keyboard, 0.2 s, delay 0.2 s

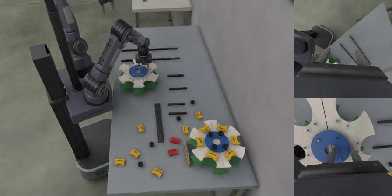R -35 1071 1249, 0 100 1, 100 0 5, 46. L -292 814 1607, 0 100 0, 65 0 76, 81. Base. Camera 2036, -1 74 67, 100 1 0

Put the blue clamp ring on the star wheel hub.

R> d1 f2 w2 x13
